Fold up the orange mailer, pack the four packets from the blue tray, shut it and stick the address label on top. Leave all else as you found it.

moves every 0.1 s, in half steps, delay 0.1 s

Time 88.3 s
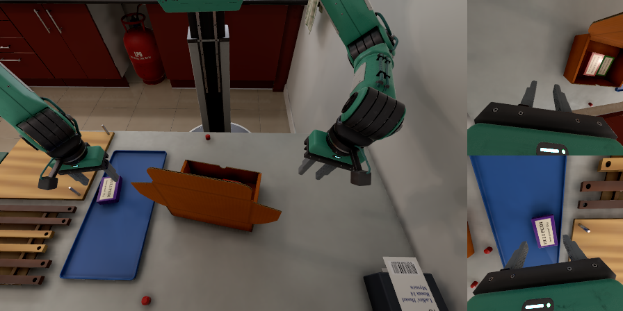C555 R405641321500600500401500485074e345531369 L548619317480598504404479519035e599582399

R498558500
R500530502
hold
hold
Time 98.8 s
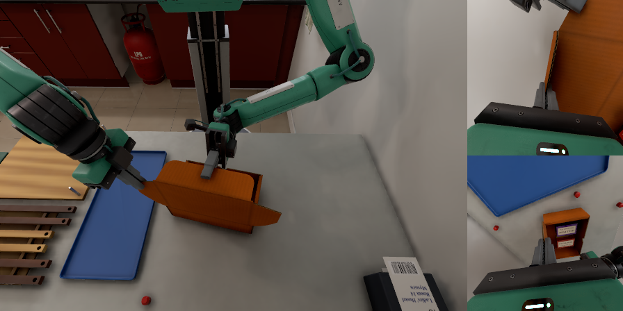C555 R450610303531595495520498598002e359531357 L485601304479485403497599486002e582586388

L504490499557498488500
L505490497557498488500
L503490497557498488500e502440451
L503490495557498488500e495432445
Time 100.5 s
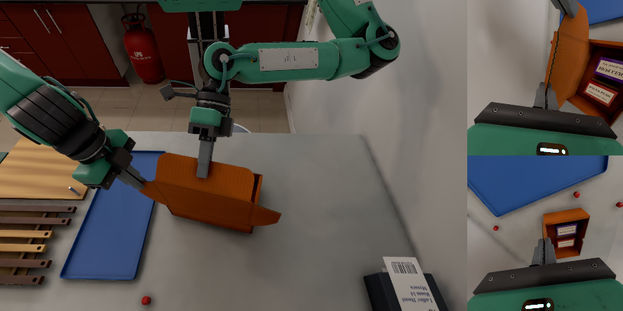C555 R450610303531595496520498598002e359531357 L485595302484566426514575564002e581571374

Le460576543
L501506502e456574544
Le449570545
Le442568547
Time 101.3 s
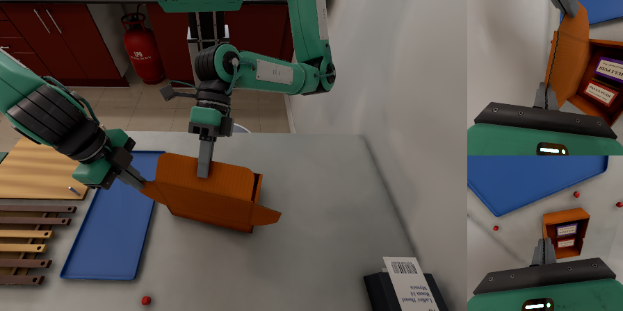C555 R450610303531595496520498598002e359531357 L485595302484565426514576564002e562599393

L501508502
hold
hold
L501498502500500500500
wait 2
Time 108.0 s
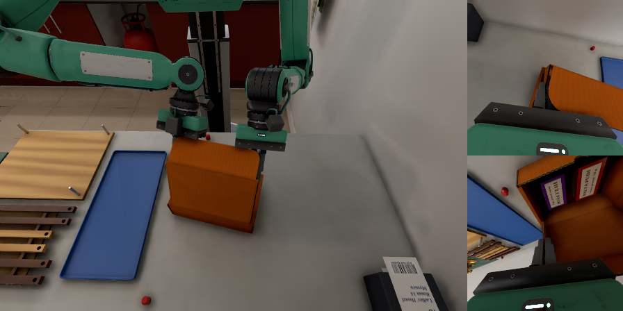C555 R466615321480577440592494461002e386552350 L514616311491577437400493507002e556614419

R514530526469500509500e562494483 L497532528469500507500
R511532523471498509500e563500487 L496532524470502505500
R510532519473498508500e559512495 L495532521472502505500
R510532519473498508500e565512496 L495534521472504505500
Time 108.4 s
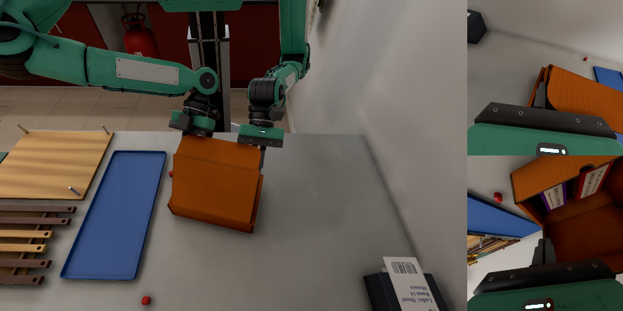C555 R468621326475558422592488462002e398551347 L515621316488558419401488507002e559617439

R507526514482498506500e559500495 L494526517481504503500
R506514508493498504500 L491514510
L490506506
L489504503503504497500
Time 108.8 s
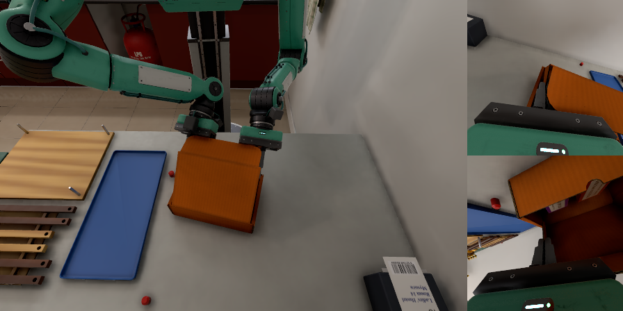C555 R469625328473546415592486463002e409553346 L515625318486546412401486508002e559618451

hold
hold
R504502501504498501512
hold
hold
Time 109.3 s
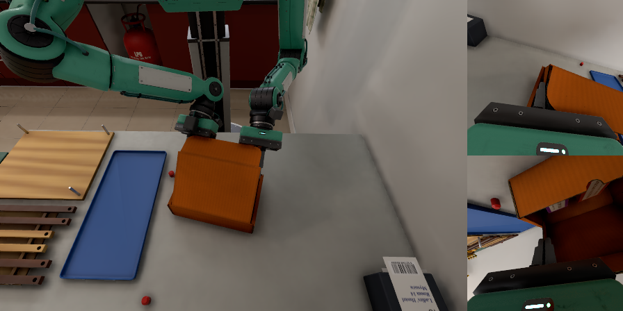C555 R469625328473546415592486463003e409553346 L515625318486546412401486508002e559618451

L495502503
R501490519504496501500e512480493
R502472548507492504500e522462487
R484466556512482509500e495452486 L497504503498500500500
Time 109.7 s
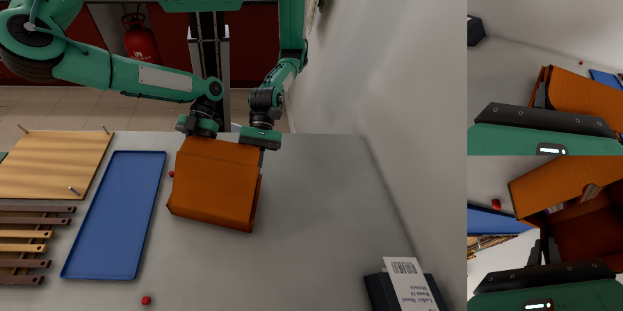C555 R469625329475547416593487464014e410551345 L515625318485547413401487510002e559618450

R447476536521468516500e446430486 L499510504492500500500
R423490511528460520500e409418491 L499516506489500501500
R425494493530456520500e392416501 L496518507489500503500
R446496476530456518500e407410507 L497514505491500504500
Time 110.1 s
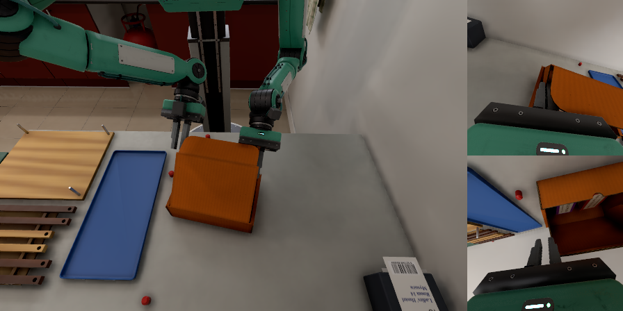C555 R461620337487557419599500484014e401538343 L515627319485541410401487511002e558618454

R467498459530454518500e416420516 L499508504
R485498447528454520500e409448524
R488498441528454520500e410470531
R495502441530454520500e433484526
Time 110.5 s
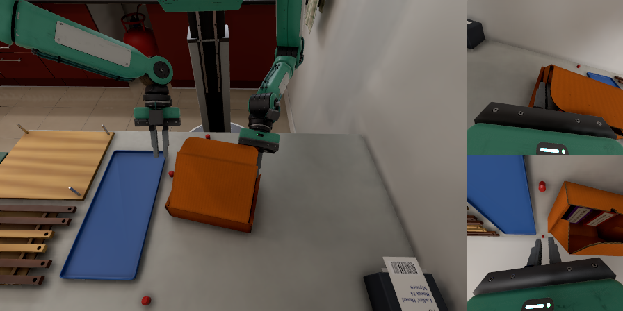C555 R452620328503573432597514519014e381522346 L514628320484537408402486511002e556618457

R508504438530454518500e461494517
R523508436529454518500e493500502
R533510434529454518500e524502488
R541512430528454520500e544504480
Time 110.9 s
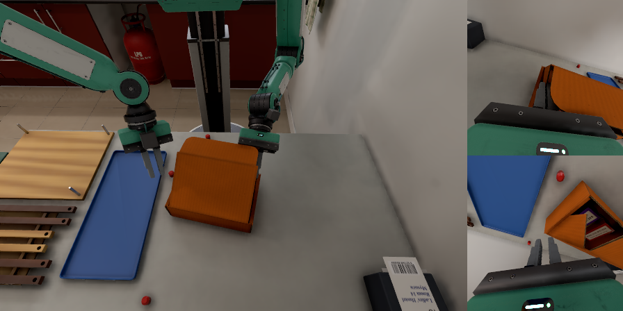C555 R453621314511587452582519554014e372520350 L514628320484537408402486511002e557618457

R543512430528454520500e564514475
R545516435528454520500e577518474
R554520442529456518500
R568532453527458517500
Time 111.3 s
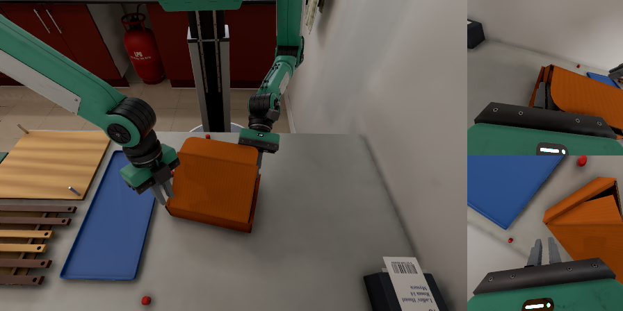C555 R462624299510596476557515581014e385522345 L514628320484537408402486511002e556618457

R584542462523460516500
R585556476519466513500
R568562486514474510500
R541568494507484506500
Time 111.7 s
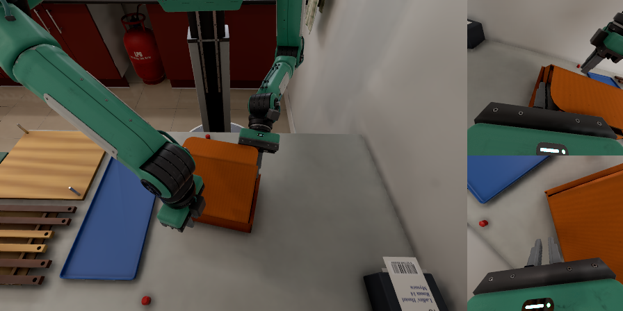C555 R479634290503600496530503595014e411535342 L514628320484537408402486511002e556618457

R516576500
R502568509
R498548516
R498524514
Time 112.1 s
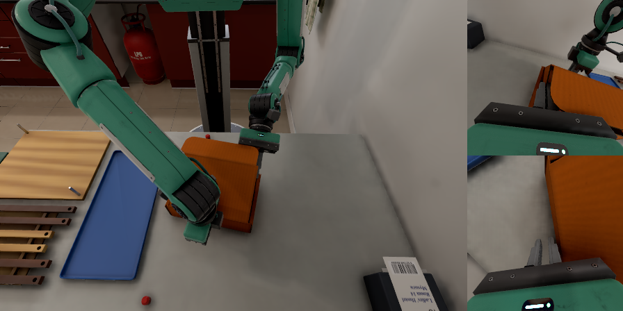C555 R485649290500600500524500597014e424548345 L514628320484537408402486511002e557618457

R499510510500500500500
hold
hold
R500502506 L500502500502500499518
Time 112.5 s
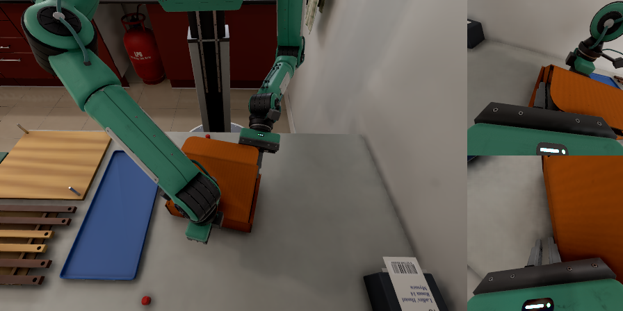C555 R484652291500600500524500597013e425550346 L514628320484537408402486512002e557618457

hold
hold
hold
L498496508
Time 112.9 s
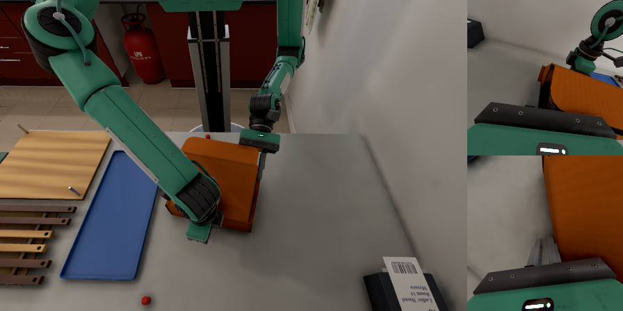C555 R485652291500600500524500597014e425550346 L515629320484537409402486512020e557618457

L504482540
L512468575
L514460592502500500500
L509456585507500498500
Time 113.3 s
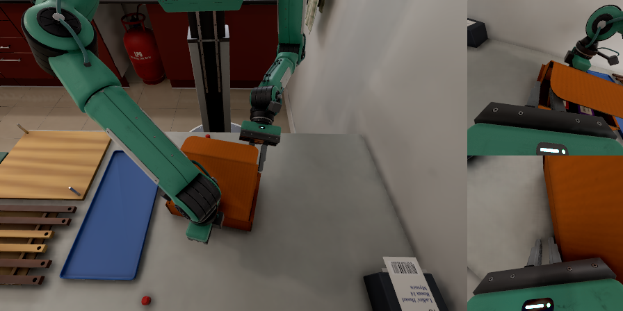C555 R485652291500600501523499597014e425550346 L516625328484538409402486511020e559617464

L496450555520504493500
L485446527535508486500
L477444511544512482500
L467446506546512481500
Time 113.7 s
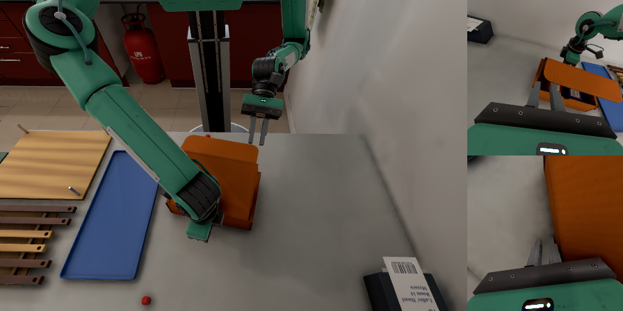C555 R485652292500600500524500597014e425550346 L516615341484551416401489512020e565615466

L448462493544512482500
L427480477541510484500
L414492466537510485500
L414496466533510486500
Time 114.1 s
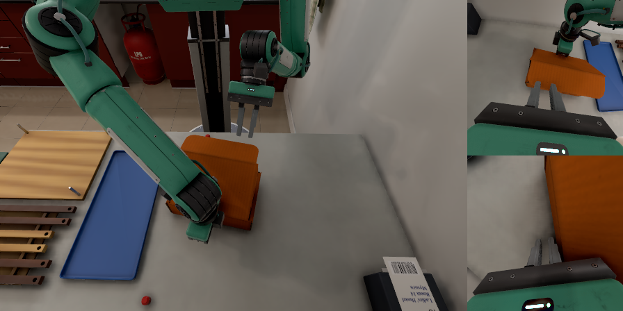C555 R485652291500600500524500597014e425550346 L506608339486577438402497519020e557617438

L447498480520506493500
L481496495
hold
hold
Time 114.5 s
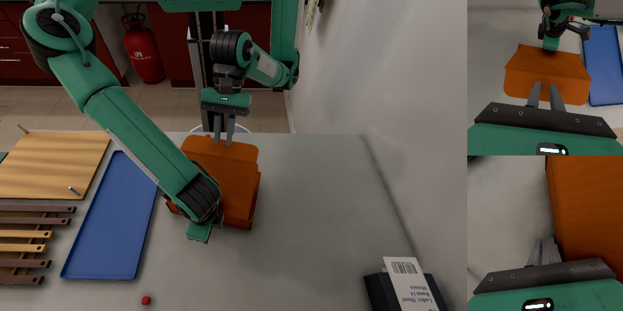C555 R485652291500600500524500597014e425550346 L494608334489587451403500523020e545615421

hold
hold
R493500502 L502526509e514504512
R491500504498498500500 L502550515
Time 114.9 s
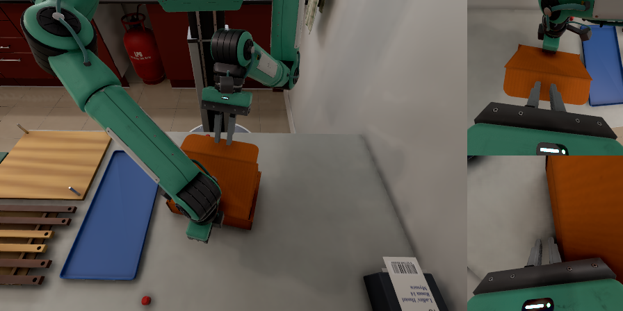C555 R485652291500600500524500597014e425550346 L494608334488586451403500523020e545615421

R491500502498498501500 L503554513
R496498501496498501500 L500548506
R499496498491500502500 L500544500
R497494495487500503500 L499538496
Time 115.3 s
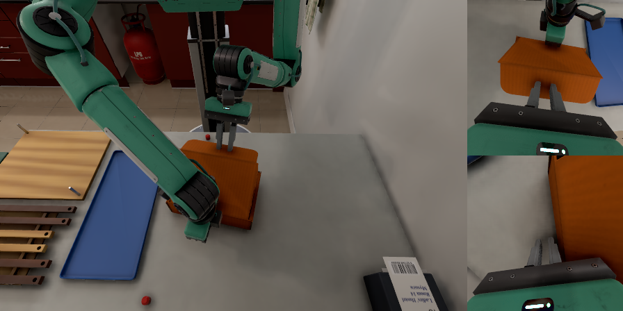C555 R483653292499600499522501597014e423550345 L494618336488586451403500523020e549617428

R498494493485500502500 L498532491
R498496493483500504500 L497528489
R497494495480500505500 L495524488
R499496496480500505500 L497520489
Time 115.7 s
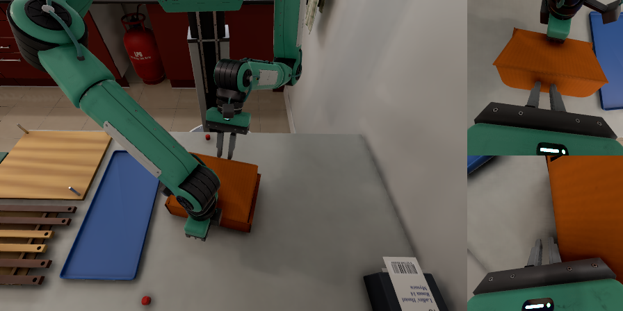C555 R483652290497599488522512597014e422547344 L494625335488586451403500523020e550618430

R499496498483500504500 L496518491
R499498498481498503500 L498516493
R498498500483498504500e502496499 L499516496
R498500500483500504500e498506501 L499514498
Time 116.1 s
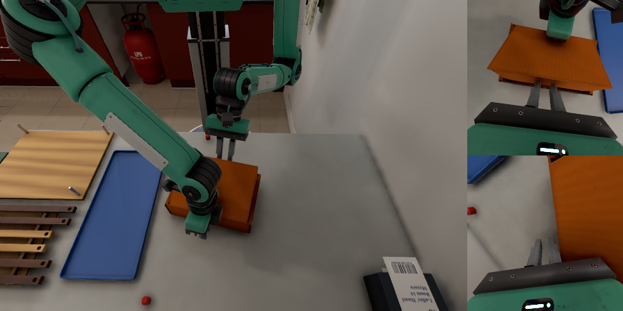C555 R482650288494597476522525594014e422543343 L494630333488587452403500523020e550618431

R500500500483500504500 L498510500
R500500500483498504500e500508502 L498504500498500500500
R500500500483498504500 L500502500
R498500500482500506500e499514504 L500502502
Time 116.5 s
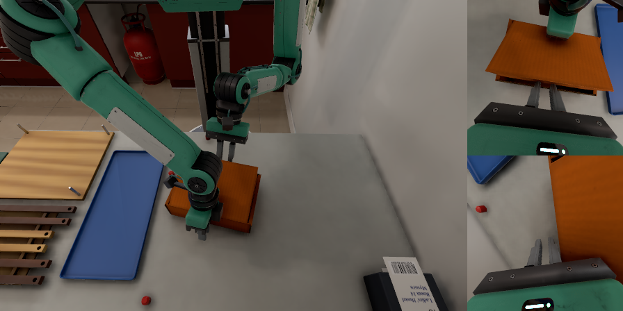C555 R482649286492594466521535591014e421543343 L494633334489587452403500523020e550618432

R498500500480500505500 L501500504
R499500498478500505500e501514504 L500496506
R499498498476498506500 L501490513
R499498498476500506500e503516505 L506482518
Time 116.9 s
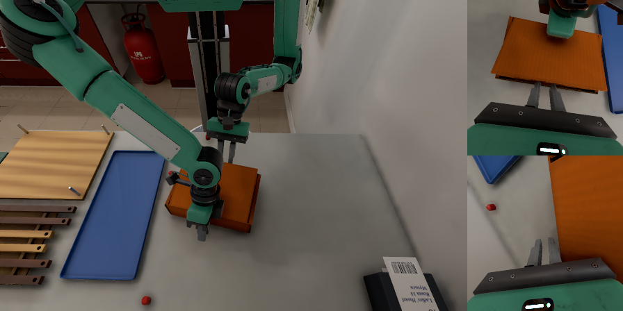C555 R482648285490589456520545587014e420544343 L494634335489587451403500523020e551618433

R497498497478500507500 L518470527
R497498497478500505500 L531458533
R497496497478500507500 L545454532
R499496498478500507500 L551456526
